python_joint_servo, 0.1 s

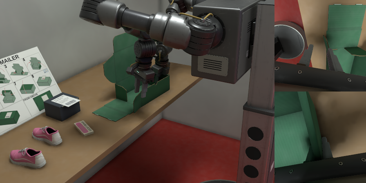R joints 92 13 -121 111 -64 -21 10, 468 -127 18, 21 -3 -98, -6 -100 2, 11. L joints 105 18 -120 140 -68 -17 98, 373 173 112, 16 1 -99, 93 -33 15, 38. Torso joints 715. Base. Camera -397 1262 730, 53 -74 -42, -82 -57 -5
right.servo_j([1.600, 0.221, -2.115, 1.938, -1.112, -0.364, 0.173])
right.gripper.move(0.011)
left.servo_j([1.838, 0.314, -2.086, 2.452, -1.179, -0.293, 1.715])
left.gripper.move(0.038)
torso.move(0.715)
base.move(0.000, 0.000, 0.000)

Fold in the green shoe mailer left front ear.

right.servo_j([1.573, 0.210, -2.139, 1.932, -1.105, -0.436, 0.185])
left.servo_j([1.792, 0.307, -2.150, 2.489, -1.151, -0.393, 1.953])
left.gripper.move(0.041)
torso.move(0.714)
